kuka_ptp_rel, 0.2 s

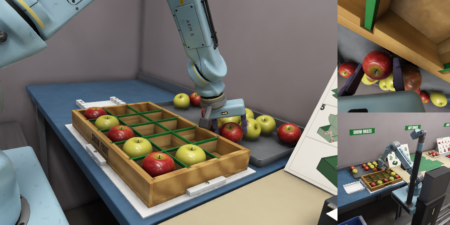R joints -16 46 -6 102 -19 16 -20, 640 90 37, 34 -7 -94, -62 73 -28, 64. Torso joints 486. Base. Camera 106 -357 299, 58 75 -30, 80 -59 8

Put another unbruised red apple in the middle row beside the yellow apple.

PTP_REL {A1 0.71, A2 -2.35, A3 1.11, A4 -0.17, A5 -0.88, A6 3.43, A7 -1.93}
GRIP(60.4)
